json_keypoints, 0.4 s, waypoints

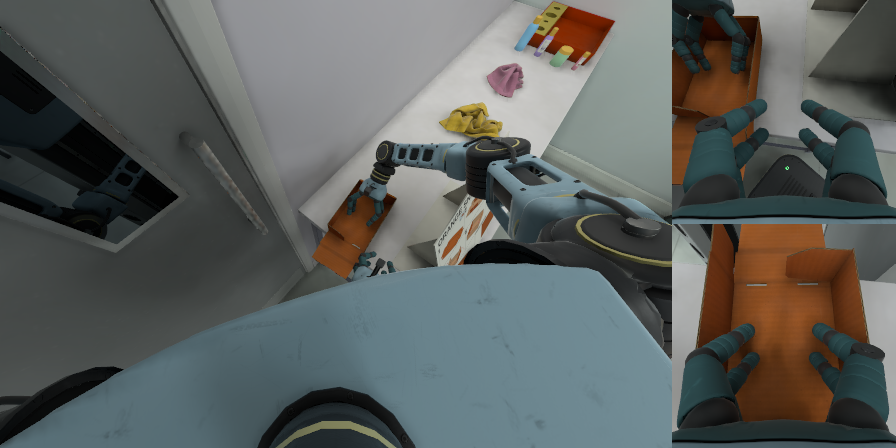R 404 -201 28, -41 49 -77, 77 64 0, 59, tips 19 -38 131, 19 37 131, -19 38 131, -19 -37 131. L 217 -179 85, 49 -59 -64, -77 -64 0, 34, tips 18 25 131, 19 -25 131, -19 -26 131, -19 25 131. Base. Head -17 66. Camera 103 -17 718, 39 -12 -91, -30 -95 0
{"right": {"points": [452.9, -259.7, 120.5, 373.9, -226.4, 27.8, 434.8, -176.1, 27.6], "thumb": [18.7, -37.8, 130.7], "index": [18.6, 37.3, 130.9], "middle": [-18.6, 37.6, 131.0], "ring": [-18.6, -37.2, 131.4]}, "left": {"points": [158.1, -108.5, 161.6, 196.2, -196.6, 84.5, 237.8, -161.8, 84.5], "thumb": [18.3, 25.2, 131.1], "index": [18.6, -25.3, 131.0], "middle": [-18.6, -25.6, 130.8], "ring": [-18.6, 25.4, 130.7]}, "base": [0.0, 0.0, 0.000], "head": [-0.302, 1.151]}

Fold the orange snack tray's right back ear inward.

{"right": {"points": [451.7, -260.1, 110.2, 372.4, -226.2, 17.9, 433.4, -176.1, 17.6], "thumb": [18.7, -38.0, 130.7], "index": [18.6, 37.5, 130.6], "middle": [-18.6, 48.5, 131.0], "ring": [-18.6, -39.1, 132.4]}, "left": {"points": [170.9, -103.9, 127.6, 208.9, -191.8, 50.4, 250.5, -157.1, 50.4], "thumb": [18.3, 25.0, 131.1], "index": [18.6, -25.2, 131.1], "middle": [-18.6, -24.8, 130.6], "ring": [-18.6, 25.6, 131.0]}, "base": [0.1, -0.1, 0.000], "head": [-0.300, 1.149]}
